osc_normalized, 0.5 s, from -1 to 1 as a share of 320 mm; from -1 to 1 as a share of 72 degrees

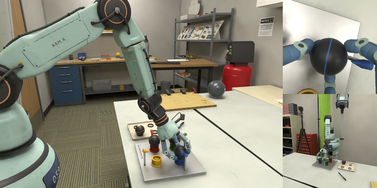R 553 76 64, 46 -20 -86, -30 -95 6, 49, tips 0 -34 147, 27 16 146, -28 16 146. Base. Camera 261 -543 522, 20 94 -29, 98 -22 -2

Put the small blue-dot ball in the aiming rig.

[0.000, 0.001, -0.003, 0.000, 0.000, 0.000, 0.22, 0.000, -0.041, 0.007, 0.046, 0.029, 0.012, -0.050, 0.026, 0.013, 0.000, 0.000, 0.000]
